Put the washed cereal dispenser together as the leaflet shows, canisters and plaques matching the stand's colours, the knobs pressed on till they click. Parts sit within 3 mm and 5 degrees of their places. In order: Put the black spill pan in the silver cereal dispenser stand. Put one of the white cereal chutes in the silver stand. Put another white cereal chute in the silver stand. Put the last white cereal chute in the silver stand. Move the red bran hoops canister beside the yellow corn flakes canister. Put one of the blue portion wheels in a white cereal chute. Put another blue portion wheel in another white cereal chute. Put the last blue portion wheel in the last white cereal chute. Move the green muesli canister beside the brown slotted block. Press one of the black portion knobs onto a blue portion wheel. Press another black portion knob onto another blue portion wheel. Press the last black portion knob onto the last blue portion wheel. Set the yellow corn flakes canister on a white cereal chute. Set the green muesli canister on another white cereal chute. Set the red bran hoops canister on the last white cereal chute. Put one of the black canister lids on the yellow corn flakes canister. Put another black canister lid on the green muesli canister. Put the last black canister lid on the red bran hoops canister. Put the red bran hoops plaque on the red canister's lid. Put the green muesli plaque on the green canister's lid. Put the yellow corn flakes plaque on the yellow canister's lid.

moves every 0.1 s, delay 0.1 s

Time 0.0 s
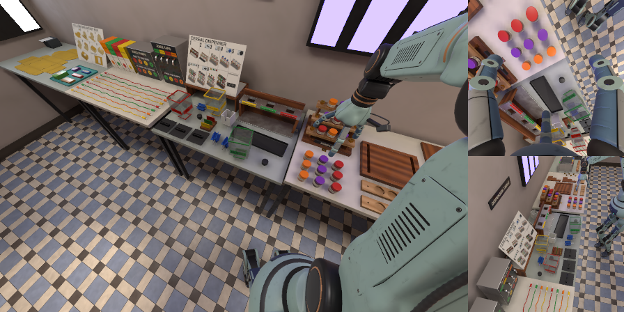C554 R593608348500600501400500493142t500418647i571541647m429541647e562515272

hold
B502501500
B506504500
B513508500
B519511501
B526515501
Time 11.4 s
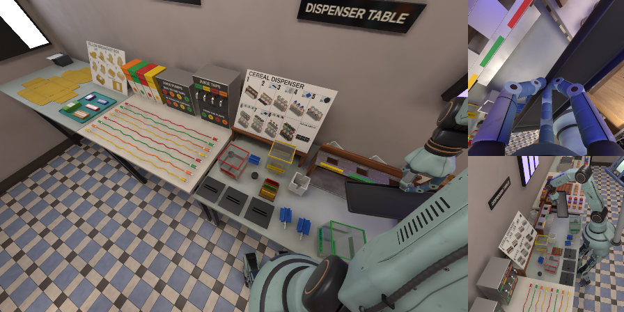C554 R646620305517594472482475405000t500492645i504505646m495505646e578518272

R525473512491461482500
R517479516491460484500
R510486520490458486500
R503494523490457488500
R496501523489457491500
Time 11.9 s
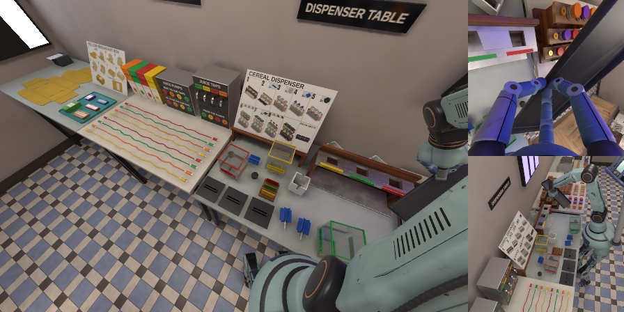C554 R659606312562578488540456420000t500492645i504505646m495505646e568513266

R489507521488456493500
R483511518487457494500
R478516512486458496500
R474521506485458498500
R473526497484459500500
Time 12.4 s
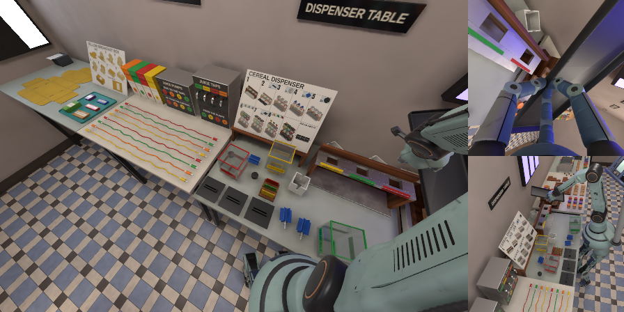C554 R653610323566570525575436482000t500492645i504505646m495505646e563511260

R472530489483460502500
R472535481482461503500
R474538474482463505500
R476541469482465508500
R480541468483470509500
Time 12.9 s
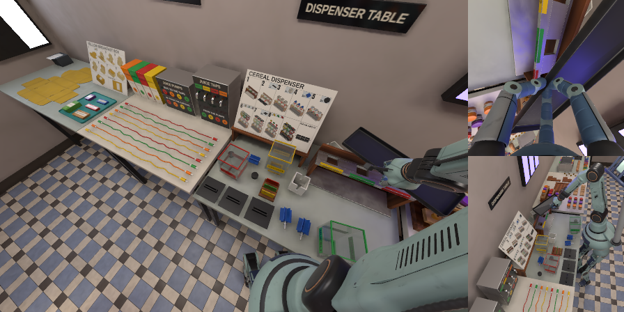C554 R637627316537583540561445557000t500492645i504505646m495505646e565511259

R486541474487481507500
R491541482492491505500
R495537491496497503500
R498533497
R499531499
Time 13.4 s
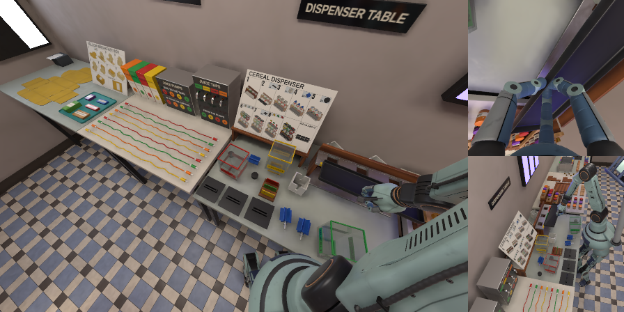C554 R629649304515594531543466583000t500492645i504505646m495505646e579516266

R500530499
R500531499
R500532500
R500536500
R500538500
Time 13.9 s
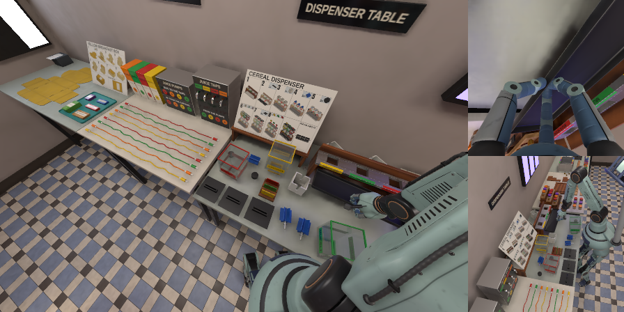C554 R629668304515594530544466583000t500492645i504505646m495505646e593526277

R500531500
R500523499
R500511499
hold
hold
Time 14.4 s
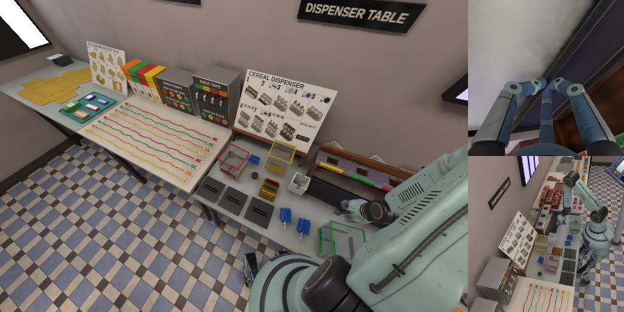C554 R629683304515594530544466583000t500492645i504505646m495505646e604539284

hold
hold
R502502502502498498500
R504504504503496497500
R508503511503497498500
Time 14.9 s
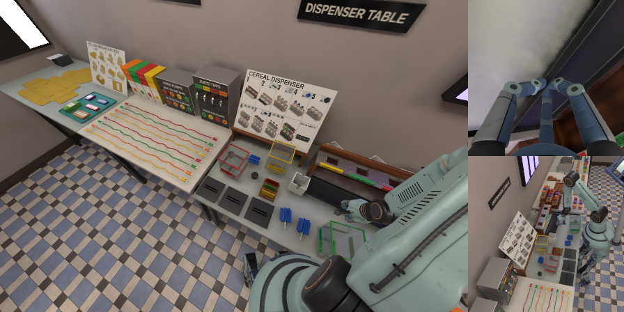C554 R630683304516594531542465584000t500492645i504505646m495505646e604539285

R511501518
R511500521
R511499522
R512499522
R512500522
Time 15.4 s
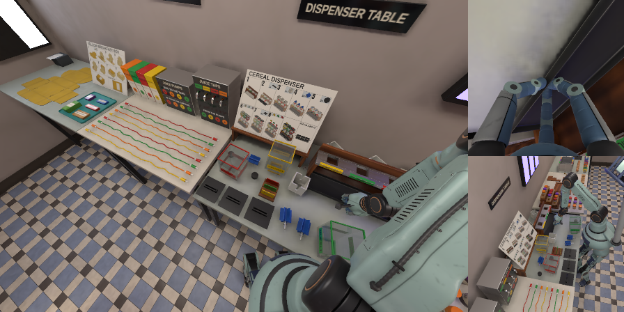C554 R635684314517593534539462584000t500492645i504505646m495505646e605542287

R511500521
R510500519
R508500515501500499500
R506500512
R503500506
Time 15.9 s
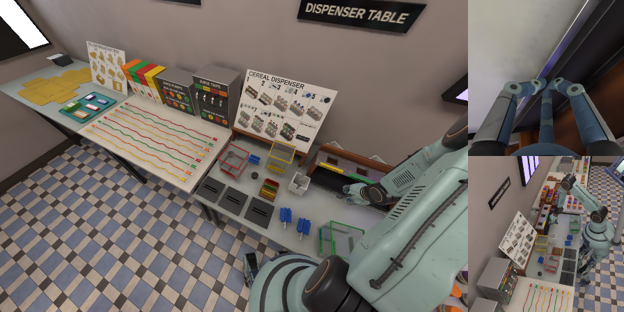C554 R641685324517592534539462584000t500492645i504505646m495505646e604545291

hold
hold
hold
R503499502
R504500501
R506500500
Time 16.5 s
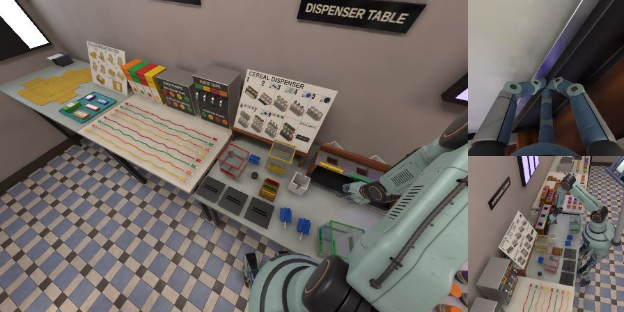C554 R641685325517592534539462584000t500492645i504505646m495504646e605545291

R507500500
R506499500
R506499500
R501500501
hold
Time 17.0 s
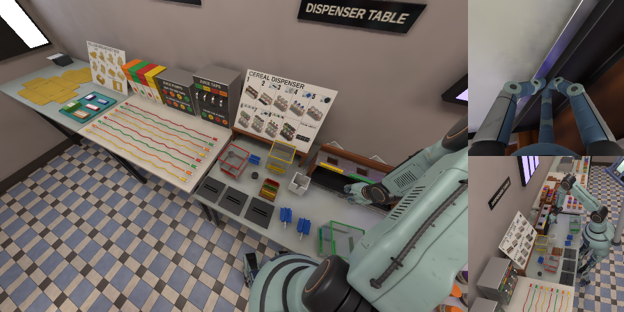C554 R643685325517592534539462584000t500492645i505505646m495505646e606545291

hold
R501499501
hold
hold
R500499503
R498499504
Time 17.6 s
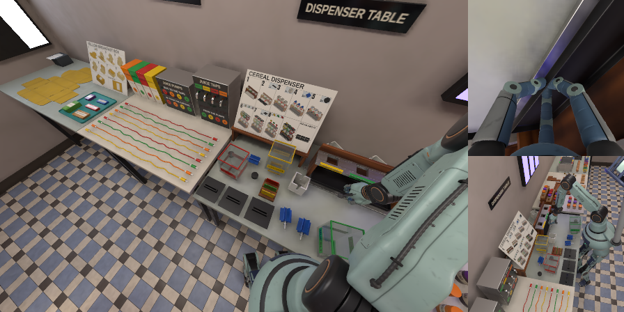C554 R642685325517592534539462584000t500492645i504505646m495505646e605545291

R498501504
R499504503
hold
hold
hold
R501501503500500500500t500526481i469480467m531480468
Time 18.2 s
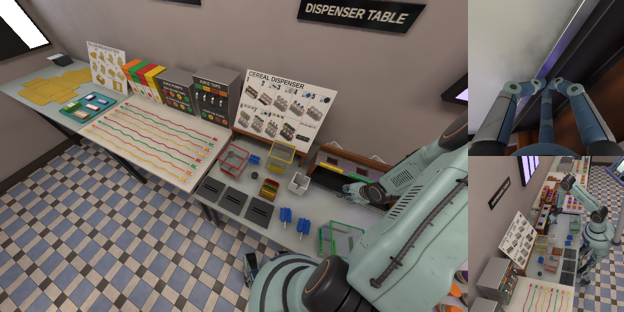C554 R642686325517592534539462584000t500492645i504505646m495505646e605546292

R501500503t500512492i484489485m516489485
R501498503t500494500i505501498m495501498
R500497502t500488502i514506501m488506501
Rt500488502m488506502
R500500500t500491501i510505502
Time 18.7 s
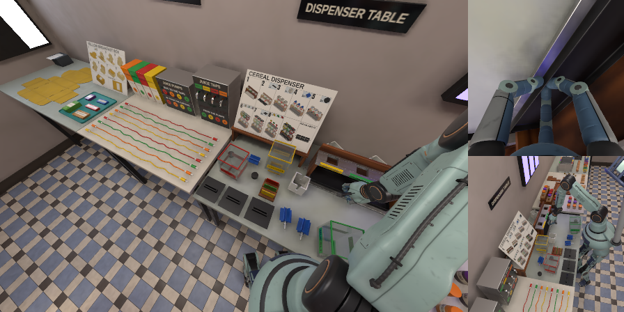C554 R642685326517592534539462584008t500485646i509506645m490506644e605545291

Rt500496501
Rt500497501
R500499499t500491501i506503500m494503500
R500492497t500476500i515509500m484509500
R499483494t500461498i525514500m475515500
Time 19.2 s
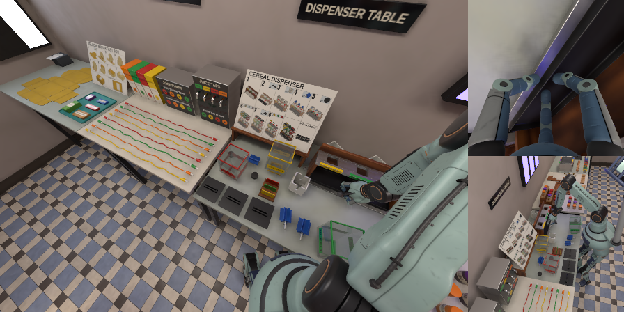C554 R642685326517592534539462584028t500478646i519511647m481511647e605545291

R496476490t500467499i526515500m474516500
R492474485499500500500t500484500
R485479473496498499500t500498501
R478486466493495497500
R475487474490487494500i502501500
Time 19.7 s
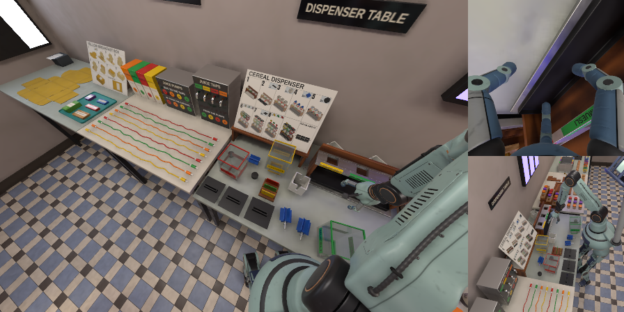C554 R638673318518593532538464585099t500440646i548528647m452529647e598534284

R474486487487479491500m499500500
R473486501485473490500
R473488511486472491500
R477492513489477494500
R481495511492483497500
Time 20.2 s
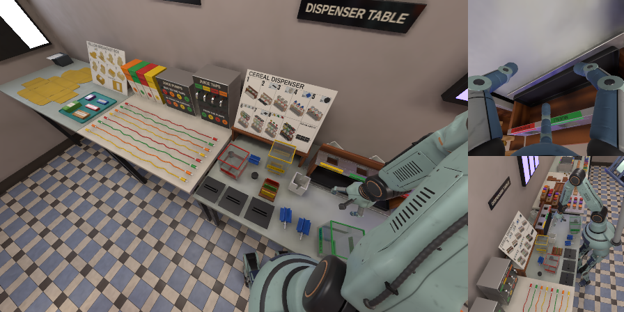C554 R624665312523596518497482598100t500442647i550529647m450529647e583525282

R485496510494486499500
R485496510493486500500e490498503
R483495516492484500500
R465494520489475503500
R454488525489469506500
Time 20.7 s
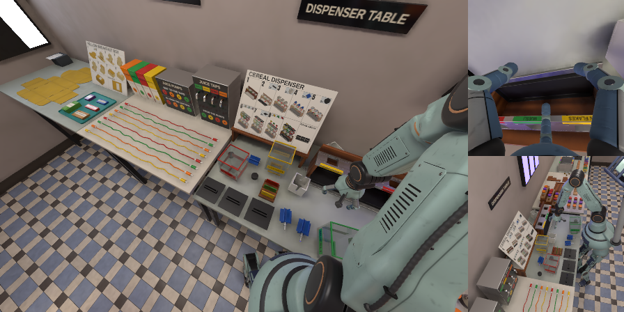C554 R615664317522597511467497594100t500442647i550529647m450529647e576524283

R449494529488468509500
R448496530490469510500
R452497526494474510500
R459499521497481509500
R473504515499488506500
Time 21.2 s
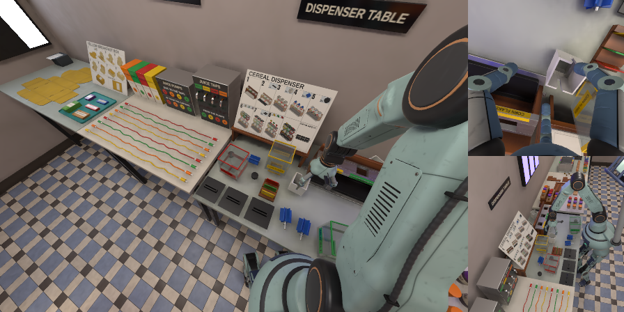C554 R588660333505600500422504562100t500442647i550529647m450529647e566524288

R487507508500494502500
R495505503
hold
hold
R501508498
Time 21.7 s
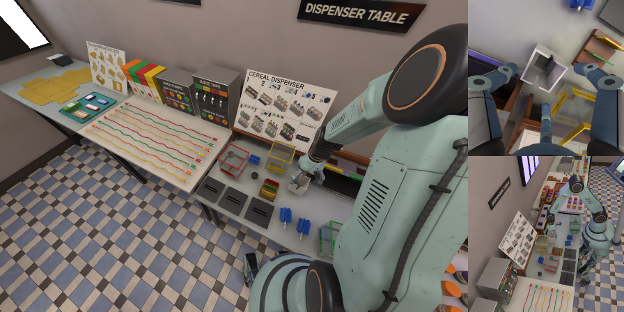C554 R579661337500600499415501553100t500442647i550529647m450529647e564526292

R501517497501501501500
R501521497
R501518499
R500511500
hold
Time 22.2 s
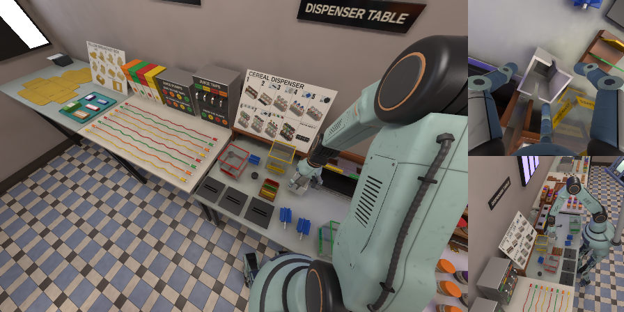C554 R580669336499600500415499553100t500442647i550529647m450529647e566530296

hold
hold
R500500500500499499500t500506500i496498500m504498500
R499500499
R499501499i496498500m504498500
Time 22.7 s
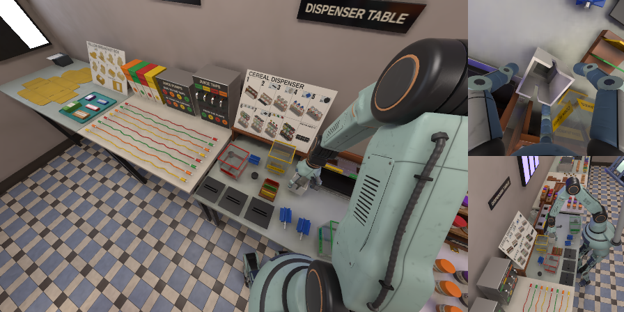C554 R580670336500600500415500553095t500445647i549528647m452528647e566531297

Ri496498500m504498500
R500501500i496498500m504498500
R500501500t500496500i496498500m504497500
R500502500i496497500m504497500
Rt500497500i496497500m504497500
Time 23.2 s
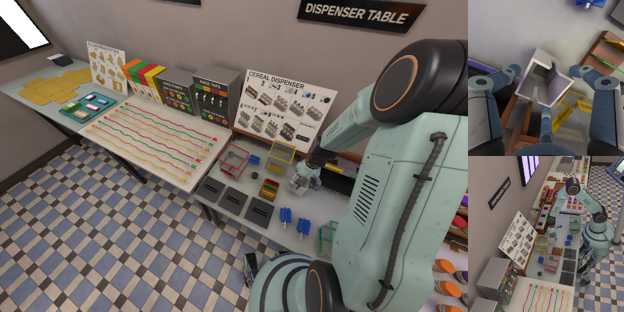C554 R579671336500600500415500553086t500445647i543525647m457525647e566531297

Ri496497500m501500500
Rt500504500i497499499m503499499
Rt500509500i491496499m509496499
Rt500513499i485492497m516492497
Rt500513499i482491497m518491497
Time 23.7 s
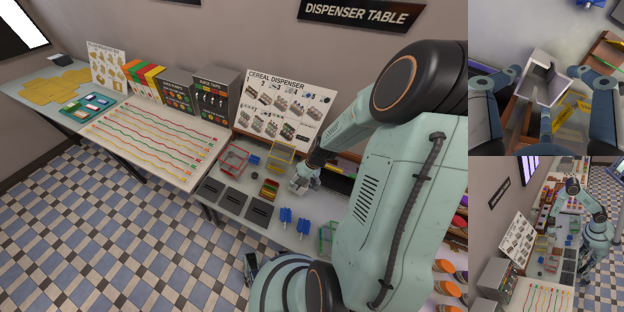C554 R579671336500600500415500553079t500450647i541522647m459522646e566531298

R500494501i482492496m518492496
R501486501t500509499
R508474501
R517464502500499500500
R526456504i482493497
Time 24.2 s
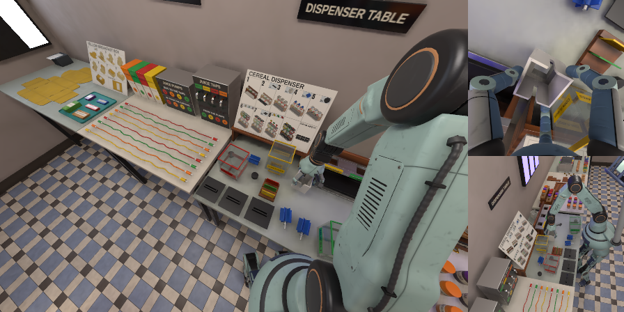C554 R582663336500600501415500552077t500452646i540521646m460521646e566528293

R533450506499498500500
R536448506499498500500
R536450506500498500500
R540455513500497500500
R543464521
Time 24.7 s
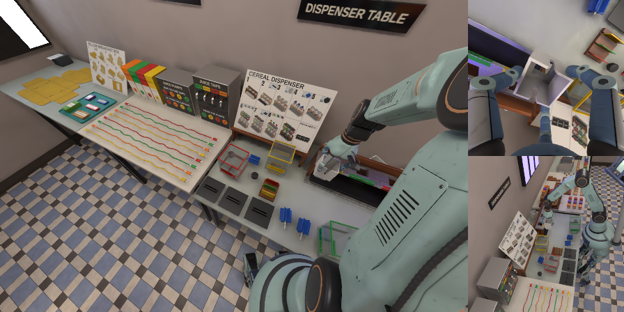C554 R601635340500600500413500549077t500452646i540521647m460521646e568519280

R539485530500498499500
R532506536500498499500
R521516530
R511514519
R504508509i482494496m518493496
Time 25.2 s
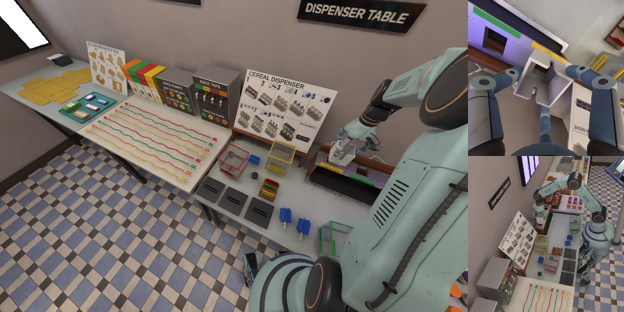C554 R618633355500600500411500546077t500452646i540521647m460521646e577528289

hold
hold
hold
R500501501
R500502503501501500500
R500506502
